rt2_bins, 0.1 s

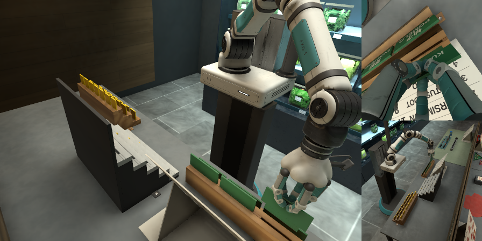R 470 491 158, 14 0 -99, 99 0 14, 12, tips 0 -9 147, 9 -3 149, 9 14 147, -9 14 146, -11 -3 148. Base. Camera 925 573 627, -58 -61 -55, -74 68 3

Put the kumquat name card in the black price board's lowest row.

0 120 119 141 128 129 128 255 128 128 128 128 128 128 128 128 128 128 128 128 128 128 128 128 128 128
